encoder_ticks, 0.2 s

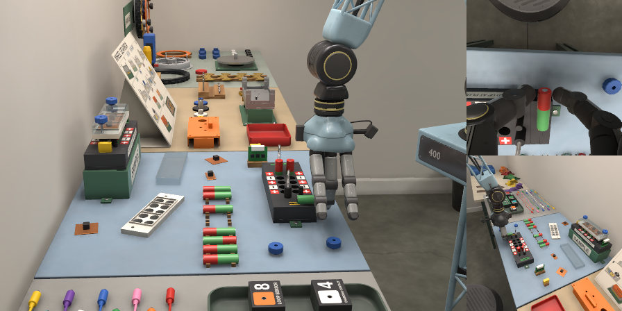R joints 26 14 12 143 1 22 -85, 432 -84 55, 2 5 -100, 35 94 6, 22, tips 0 -24 176, 30 121 160, 0 21 178, -30 124 157. Torso joints 476. Camera 1043 862 558, -37 -86 -35, -92 39 0
2341,2209,2180,3679,2058,2303,1081,22,0,-24,176,30,121,160,0,21,178,-30,124,157,476

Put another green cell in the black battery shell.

2341,2209,2180,3679,2058,2302,1081,14,0,-19,176,30,125,157,0,16,178,-30,124,157,476
